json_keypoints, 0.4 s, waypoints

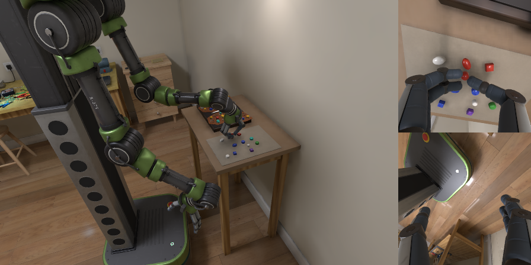R 257 -248 631, -29 8 -95, 73 -63 -28, 126, tips 0 -75 146, 12 74 147, -12 74 147. L 546 43 808, -1 0 -100, 95 32 -1, 7, tips 0 13 129, 12 -12 130, -12 -10 130. Base. Camera 329 -868 1505, 5 81 -58, 99 -12 -9
{"right": {"points": [292.0, -258.2, 745.6, 203.8, -202.5, 651.5, 310.2, -294.0, 610.9], "thumb": [0.0, -74.8, 145.6], "index": [11.5, 73.6, 146.7], "middle": [-11.5, 73.6, 146.7]}, "left": {"points": [547.7, 43.5, 927.5, 558.9, 47.7, 807.4, 533.6, 39.1, 807.7], "thumb": [0.0, 12.6, 129.3], "index": [11.5, -11.8, 130.5], "middle": [-11.5, -10.5, 129.8]}, "base": [0.0, 0.0, 0.000]}

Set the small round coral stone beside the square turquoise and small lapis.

{"right": {"points": [292.1, -258.0, 745.6, 203.9, -202.3, 651.5, 310.3, -293.9, 611.0]}, "left": {"points": [587.2, 123.5, 952.1, 592.8, 128.3, 831.7, 571.9, 113.9, 832.8], "thumb": [0.0, 11.6, 128.9], "index": [11.5, -10.1, 130.2], "middle": [-11.5, -10.9, 130.0]}, "base": [0.0, -0.1, 0.000]}
